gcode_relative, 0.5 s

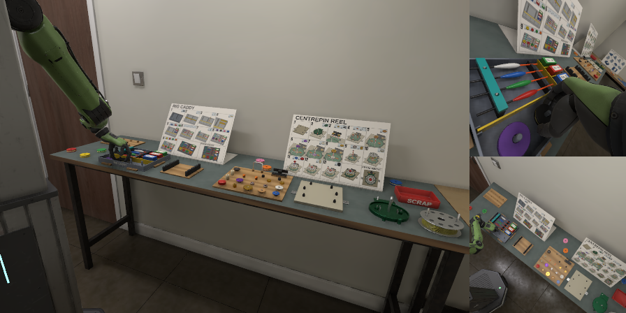R 336 -506 25, 0 -1 -100, -66 -76 1, 40, tips 16 18 125, 24 74 126, 6 73 125, -10 43 56. Base. Camera -863 -3 455, 62 -71 -32, -74 -67 3

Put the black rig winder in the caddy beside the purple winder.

G91 G1 X-0.1 Y-0.1 Z-3.8 A0.1 B-0.1 C-0.1 S26.9
M100 (thumb) -1.6 -17.1 3.1
M100 (index) 1.4 8.2 1.5
M100 (middle) 0.1 7.4 2.3
